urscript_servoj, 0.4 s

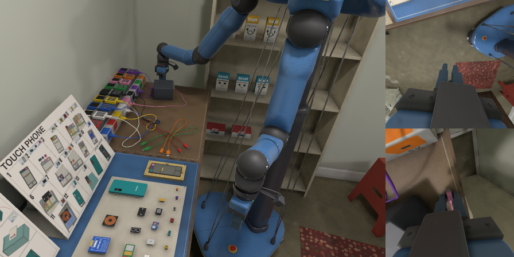R joints 63 29 57 0 -85 -34, 314 -679 13, 0 0 -100, -50 -87 0, 21. L joints 46 2 113 0 -115 -92, 324 468 112, 0 0 -100, -72 -70 0, 13. Torso joints 786. Base. Camera 656 936 792, -28 -78 -55, -96 28 8
servoj([1.1052, 0.4982, 0.9921, 0.0030, -1.4911, -0.5854]) # right
rq_move(199) # right
servoj([0.8021, 0.0278, 1.9697, 0.0006, -1.9994, -1.6019]) # left
rq_move(219) # left
set_torso([0.786])
set_base([0.000, 0.000, 0.0000])

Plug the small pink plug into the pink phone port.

rq_move(255) # right
set_base([0.000, 0.000, 0.0002])
